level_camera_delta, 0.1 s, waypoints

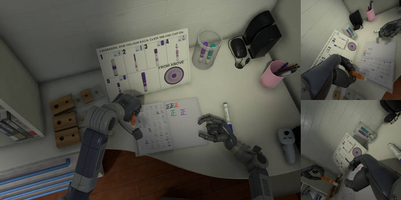R 207 1036 320, -99 -8 6, 6 0 100, 34, tips 15 22 124, 24 71 125, 7 71 126, -10 40 66, -21 39 60. L -54 946 340, 0 100 0, -52 0 -85, 12, tips 15 -33 125, 24 -59 126, 7 -60 125, -10 -42 57, -22 -41 52. Base. Camera 1132, 1 92 39, 100 -1 0

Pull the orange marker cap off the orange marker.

R500500500501501500501t500500500i500500500r500500500l500500500 L528500498500508499488t501491498i499506498m500503499r500501500l500500500 B500500500
